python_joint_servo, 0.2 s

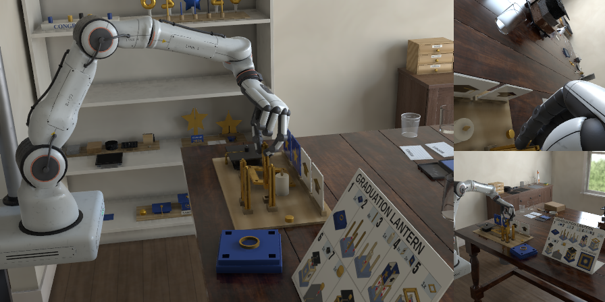R joints -19 25 84 -71 88 44, 666 48 172, -23 -27 -94, 73 -68 2, 9, tips 21 50 176, 33 79 178, 9 81 178, -14 61 80, -31 59 72. Torso joints 531. Base. Camera 405 -1478 778, 9 93 -37, 99 -12 -4
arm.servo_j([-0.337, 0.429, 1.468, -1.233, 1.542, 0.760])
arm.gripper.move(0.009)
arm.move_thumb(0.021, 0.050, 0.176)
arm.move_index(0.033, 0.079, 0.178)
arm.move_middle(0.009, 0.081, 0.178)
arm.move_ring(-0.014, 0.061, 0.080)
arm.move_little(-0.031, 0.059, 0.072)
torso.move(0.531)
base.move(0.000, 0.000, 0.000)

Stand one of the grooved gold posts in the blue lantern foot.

arm.servo_j([-0.331, 0.318, 1.546, -1.222, 1.457, 0.855])
arm.gripper.move(0.000)
arm.move_thumb(0.023, 0.064, 0.172)
arm.move_index(0.032, 0.072, 0.175)
arm.move_middle(0.009, 0.074, 0.175)
arm.move_ring(-0.015, 0.061, 0.080)
arm.move_little(-0.030, 0.059, 0.072)
